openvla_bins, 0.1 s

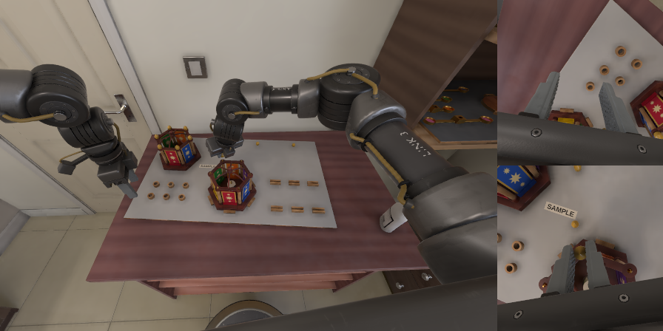R -96 -45 707, -21 29 93, 88 -36 31, 15. L -334 59 558, 0 66 75, -33 -70 63, 50. Base. Camera 662, 0 -66 -75

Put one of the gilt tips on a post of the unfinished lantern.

128 129 129 128 128 128 1 128 128 128 128 128 128 116 128 128 128
